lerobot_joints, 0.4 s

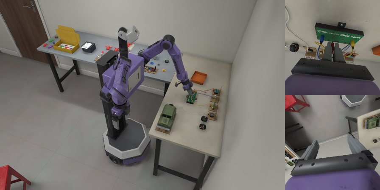R joints 159 -15 -67 84 69 -125 -17, 354 -476 1262, 0 0 -100, 0 100 0, 94. L joints 141 1 -11 121 -29 15 23, 518 332 850, 52 8 -85, -14 99 1, 12. Torso joints 706. Base. Camera 785 -1008 2134, -35 61 -71, 87 50 0
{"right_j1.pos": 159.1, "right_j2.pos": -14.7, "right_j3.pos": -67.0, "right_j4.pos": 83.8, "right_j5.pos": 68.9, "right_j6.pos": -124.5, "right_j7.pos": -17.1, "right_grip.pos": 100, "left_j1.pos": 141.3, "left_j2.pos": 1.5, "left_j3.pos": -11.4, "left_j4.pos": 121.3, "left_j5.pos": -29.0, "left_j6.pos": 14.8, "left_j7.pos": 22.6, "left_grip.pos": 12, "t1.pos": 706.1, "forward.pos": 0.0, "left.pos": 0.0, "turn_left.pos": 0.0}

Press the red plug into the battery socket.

{"right_j1.pos": 159.1, "right_j2.pos": -14.6, "right_j3.pos": -67.0, "right_j4.pos": 83.8, "right_j5.pos": 68.9, "right_j6.pos": -124.5, "right_j7.pos": -17.1, "right_grip.pos": 100, "left_j1.pos": 138.1, "left_j2.pos": -3.3, "left_j3.pos": -13.0, "left_j4.pos": 123.3, "left_j5.pos": -27.3, "left_j6.pos": 26.4, "left_j7.pos": 20.3, "left_grip.pos": 0, "t1.pos": 706.1, "forward.pos": -0.1, "left.pos": 0.0, "turn_left.pos": 0.0}
